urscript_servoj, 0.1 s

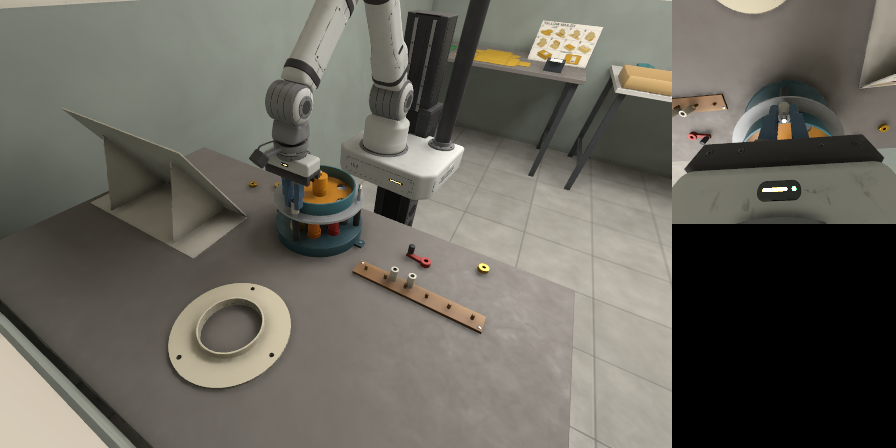R joints -5 25 109 0 46 0, 552 39 146, 0 0 -100, 8 -100 0, 16. Torso joints 485. Base. Camera 993 458 578, -64 -44 -63, -59 80 5
servoj([-0.0797, 0.4358, 1.9106, -0.0024, 0.7955, -0.0029])
rq_move(219)
set_torso([0.485])
set_base([0.000, 0.000, 0.0000])

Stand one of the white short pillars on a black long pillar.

servoj([-0.0798, 0.4406, 1.9138, -0.0023, 0.7857, -0.0027])
rq_move(255)
